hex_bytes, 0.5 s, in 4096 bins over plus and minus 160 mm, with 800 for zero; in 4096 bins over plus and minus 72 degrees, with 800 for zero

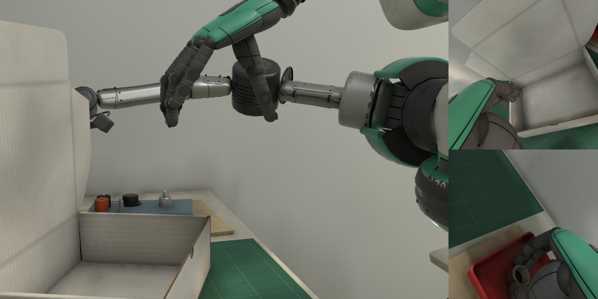R -325 257 888, 0 100 0, -73 0 -68, 25, tips 15 27 124, 24 67 125, 6 67 125, -9 41 61, -21 40 55. L -4 51 619, 1 100 0, 99 -1 16, 96, tips 15 12 123, 21 -106 124, 4 -106 125, -13 -107 122, -28 -104 102. Base. Camera 296, 0 15 99, 100 1 0

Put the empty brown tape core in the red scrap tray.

8068038288057FB807C457F87EF80D80080080080081480A7FE7F381F7F480781C800800800800800800000800800800800800800800800800800800800800800800800800800
